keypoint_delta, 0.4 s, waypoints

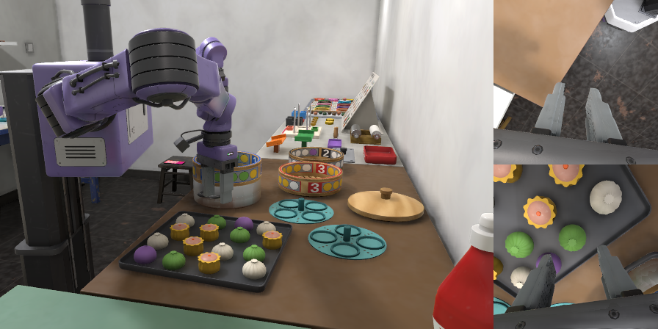R -69 327 914, 0 100 0, -68 0 74, 54. L -113 210 1433, 0 100 1, -99 0 -16, 29. Base. Camera 1303, 0 27 96, 100 0 0

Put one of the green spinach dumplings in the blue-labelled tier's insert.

R499566494500501500499501498 L500501501 B500500500
